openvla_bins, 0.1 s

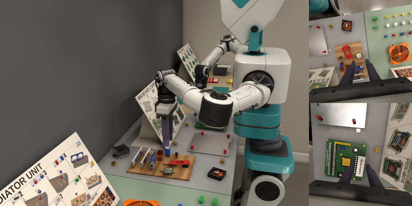R 264 65 1684, 4 93 36, -93 -10 35, 46. L 53 148 1163, 3 93 36, -31 35 -88, 40. Base. Camera 722, -3 -93 -36

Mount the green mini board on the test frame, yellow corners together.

128 131 129 128 128 128 91 128 128 128 128 128 128 79 128 128 128
